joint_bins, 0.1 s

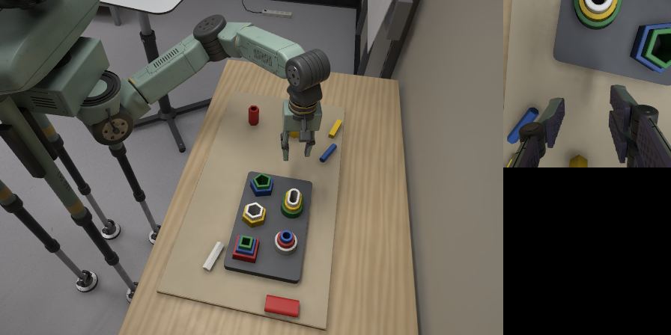R joints -49 108 74 92 72 104 32, 734 -2 121, 1 0 -100, -98 -18 -1, 43. Torso joints 587. Base. Camera 724 -618 820, -10 61 -79, 98 17 0

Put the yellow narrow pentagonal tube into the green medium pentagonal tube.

119 128 128 128 129 129 126 92 128 128 128 128
